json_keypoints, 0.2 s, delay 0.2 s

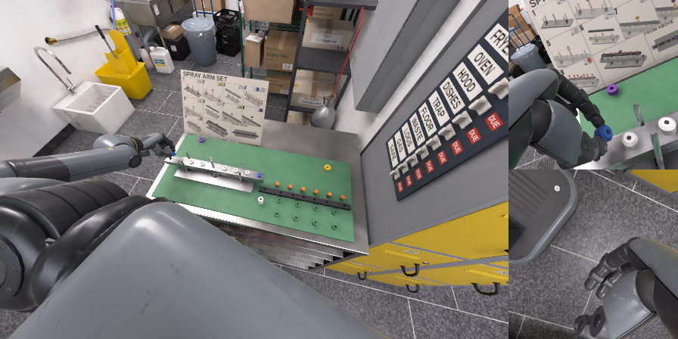R 13 -337 702, -78 0 -62, 62 1 -78, 32, tips 17 23 124, 26 71 125, 6 71 124, -15 71 121. L 343 584 1004, 21 -20 -96, -92 -37 -13, 3, tips 16 -33 123, 25 -60 125, 6 -45 63, -14 -42 56. Base. Head 31 57. Camera 109 36 1618, 47 27 -84, 51 -86 0
{"right": {"points": [107.1, -337.4, 776.6, -2.7, -337.6, 721.7, 29.5, -337.2, 681.4], "thumb": [17.0, 22.7, 123.9], "index": [25.7, 70.9, 124.7], "middle": [5.6, 70.7, 124.2], "ring": [-14.7, 71.1, 121.2]}, "left": {"points": [317.2, 607.6, 1119.1, 332.5, 579.4, 1002.9, 353.3, 587.7, 1005.8], "thumb": [15.9, -33.3, 123.4], "index": [24.6, -59.8, 124.7], "middle": [5.6, -44.9, 63.4], "ring": [-13.5, -42.2, 56.5]}, "base": [0.0, 0.0, 0.000], "head": [0.533, 1.001]}

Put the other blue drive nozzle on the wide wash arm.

{"right": {"points": [107.1, -337.5, 776.6, -2.6, -337.8, 721.6, 29.3, -337.4, 681.7], "index": [25.7, 70.7, 123.9], "middle": [5.6, 70.0, 124.7], "ring": [-15.0, 71.0, 121.3]}, "left": {"points": [304.2, 632.7, 1112.6, 330.8, 583.4, 1006.0, 348.4, 593.4, 1007.7], "thumb": [19.9, -48.7, 118.4], "index": [23.7, -44.8, 118.8], "middle": [5.6, -45.0, 63.4], "ring": [-13.3, -41.9, 56.7]}}
